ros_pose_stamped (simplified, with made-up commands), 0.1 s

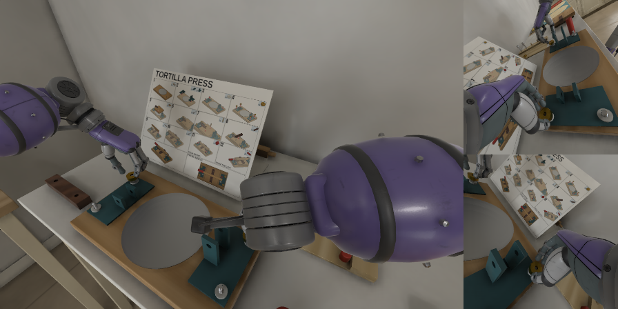R 428 47 75, 0 0 -100, 98 18 0, 26, tips 16 26 125, 24 67 125, 6 67 125, -10 43 56. L 526 395 76, 0 0 -100, -20 98 0, 26, tips 15 -24 124, 23 -65 125, 6 -64 125, -10 -43 56. Base. Camera 178 22 445, 78 20 -59, 25 -97 0
right_pose: {position: {x: 0.4276, y: 0.0472, z: 0.0746}, orientation: {x: 0.641, y: 0.768, z: 0.001, w: 0.001}}
right_gripper: {position: 0.0260}
right_thumb: {thumb_x: 0.0164, thumb_y: 0.0256, thumb_z: 0.1248}
right_index: {index_x: 0.0238, index_y: 0.0666, index_z: 0.1253}
right_middle: {middle_x: 0.0060, middle_y: 0.0667, middle_z: 0.1254}
right_ring: {ring_x: -0.0101, ring_y: 0.0433, ring_z: 0.0560}
left_pose: {position: {x: 0.5263, y: 0.3949, z: 0.0758}, orientation: {x: -0.098, y: 0.995, z: 0.002, w: 0.000}}
left_gripper: {position: 0.0259}
left_thumb: {thumb_x: 0.0146, thumb_y: -0.0238, thumb_z: 0.1241}
left_index: {index_x: 0.0231, index_y: -0.0653, index_z: 0.1253}
left_middle: {middle_x: 0.0058, middle_y: -0.0642, middle_z: 0.1248}
left_ring: {ring_x: -0.0098, ring_y: -0.0430, ring_z: 0.0555}
base: {forward: 0.0000, left: 0.0000, turn_left: 0.000}

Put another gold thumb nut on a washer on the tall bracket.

right_pose: {position: {x: 0.4277, y: 0.0472, z: 0.0784}, orientation: {x: 0.606, y: 0.796, z: 0.001, w: 0.001}}
right_gripper: {position: 0.0278}
right_thumb: {thumb_x: 0.0154, thumb_y: 0.0248, thumb_z: 0.1247}
right_index: {index_x: 0.0242, index_y: 0.0674, index_z: 0.1254}
right_middle: {middle_x: 0.0060, middle_y: 0.0676, middle_z: 0.1253}
right_ring: {ring_x: -0.0101, ring_y: 0.0418, ring_z: 0.0605}
left_pose: {position: {x: 0.5261, y: 0.3951, z: 0.0785}, orientation: {x: -0.144, y: 0.990, z: -0.003, w: 0.002}}
left_gripper: {position: 0.0277}
left_thumb: {thumb_x: 0.0146, thumb_y: -0.0250, thumb_z: 0.1241}
left_index: {index_x: 0.0231, index_y: -0.0665, index_z: 0.1254}
left_middle: {middle_x: 0.0058, middle_y: -0.0683, middle_z: 0.1250}
left_ring: {ring_x: -0.0098, ring_y: -0.0415, ring_z: 0.0600}
base: {forward: 0.0001, left: 0.0000, turn_left: 0.000}
